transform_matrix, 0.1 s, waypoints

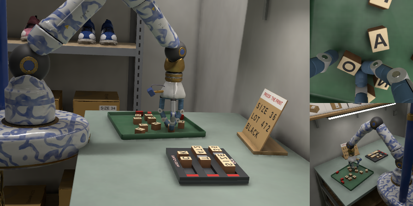R 506 150 29, -1 0 -100, 9 100 -1, 25, tips 0 -45 147, 8 4 147, -7 4 147. Base. Camera 259 -1115 372, 14 97 -21, 99 -14 5
matrix: -0.996 0.093 -0.007 0.506 0.093 0.996 -0.005 0.150 0.006 -0.005 -1.000 0.029; gripper: 0.025; thumb: 0.000 -0.045 0.147; index: 0.008 0.004 0.147; middle: -0.007 0.004 0.147
base: 0.000 0.000 0.000

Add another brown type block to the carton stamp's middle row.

matrix: -0.995 0.097 -0.006 0.506 0.097 0.995 -0.003 0.150 0.006 -0.004 -1.000 0.029; gripper: 0.021; thumb: 0.000 -0.036 0.147; index: 0.007 0.004 0.146; middle: -0.007 0.004 0.146
base: 0.001 0.000 0.001
